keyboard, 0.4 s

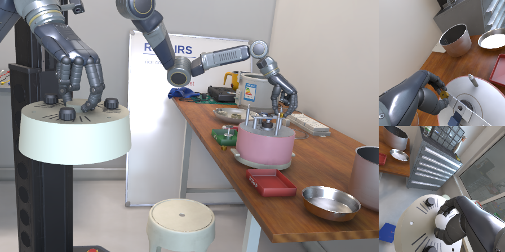R -189 154 632, 0 100 0, 89 0 -45, 32, tips 14 23 124, 24 69 125, 6 71 125, -10 43 56, -22 42 51. L 353 275 1221, -1 100 0, -95 -1 31, 14, tips 15 -32 124, 24 -62 125, 6 -61 125, -9 -41 58, -21 -40 53. Base. Camera 460, 2 28 96, 100 -9 0

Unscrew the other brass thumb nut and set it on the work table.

R> x15 thumb 2 1 0 L> r1 q42 x14 ring 0 -1 -1
